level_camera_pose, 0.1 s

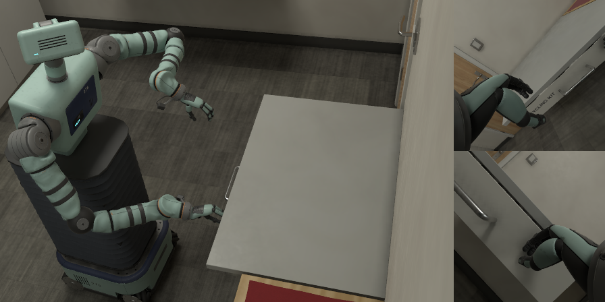R -179 1624 1197, 60 79 -7, 79 -61 -9, 11, tips 12 28 104, 18 51 105, 3 52 106. L -232 1427 1518, 19 98 -4, -95 20 24, 48, tips 13 -9 104, 18 -70 105, 4 -69 105. Base. Camera 2320, -7 73 68, 100 10 0
R455906549560579493579439491011t500500500i500500500m500500500 L442857630519598496405520524048t500500500i500500500m500500500 B500500500

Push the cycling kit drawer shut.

R455905549560580494579440492021m500520503
